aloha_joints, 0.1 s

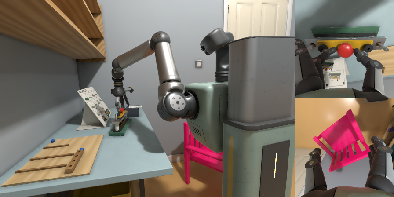R joints -18 141 18 97 -74 46 30, 485 -430 134, 0 0 -100, 0 100 0, 126, tips 0 -75 145, 23 74 147, 0 74 147, -23 74 147. L joints 153 -8 133 103 45 54 152, 482 420 131, 0 0 -100, -90 43 0, 45, tips 0 32 145, 23 -101 131, 0 -30 147, -23 -102 129. Torso joints 447. Base. Camera -491 492 338, 95 -26 -15, -27 -96 -6
[2.673, -0.140, 2.324, 1.801, 0.786, 0.940, 2.646, 0.35, 0.000, 0.032, 0.145, 0.023, -0.101, 0.131, 0.000, -0.030, 0.147, -0.023, -0.102, 0.129, -0.310, 2.454, 0.309, 1.689, -1.288, 0.802, 0.525, 1.00, 0.000, -0.075, 0.145, 0.023, 0.074, 0.147, 0.000, 0.074, 0.147, -0.023, 0.074, 0.147, 0.447, 0.000, 0.000, 0.000]

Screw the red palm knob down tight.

[2.672, -0.141, 2.319, 1.801, 0.791, 0.941, 2.629, 0.29, 0.000, 0.029, 0.144, 0.023, -0.103, 0.128, 0.000, -0.025, 0.146, -0.023, -0.103, 0.129, -0.310, 2.454, 0.309, 1.689, -1.288, 0.802, 0.525, 1.00, 0.000, -0.075, 0.145, 0.023, 0.074, 0.147, 0.000, 0.074, 0.147, -0.023, 0.074, 0.147, 0.447, 0.000, 0.000, 0.000]
